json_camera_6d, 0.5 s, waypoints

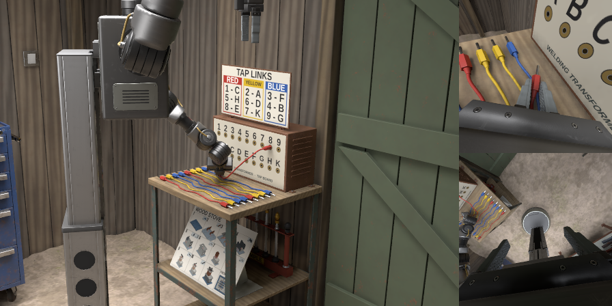R 59 -333 1510, -2 97 26, 21 26 -94, 110. L -44 87 2345, -2 42 91, 100 1 2, 17. Base. Camera 1510, 2 -97 -26
{"right": {"position": [0.059, -0.333, 1.510], "rotation": [0.978, -0.039, 0.204, 0.207, 0.255, -0.945], "gripper": 0.110}, "left": {"position": [-0.044, 0.087, 2.345], "rotation": [0.004, -0.906, 0.422, 1.000, 0.012, 0.017], "gripper": 0.017}, "base": [0.000, 0.000, 0.000]}

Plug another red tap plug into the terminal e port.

{"right": {"position": [0.059, -0.333, 1.510], "rotation": [0.978, -0.038, 0.204, 0.207, 0.255, -0.945], "gripper": 0.110}, "left": {"position": [-0.052, 0.006, 2.280], "rotation": [0.418, -0.781, 0.465, 0.852, 0.160, -0.498], "gripper": 0.000}, "base": [0.000, 0.000, 0.000]}
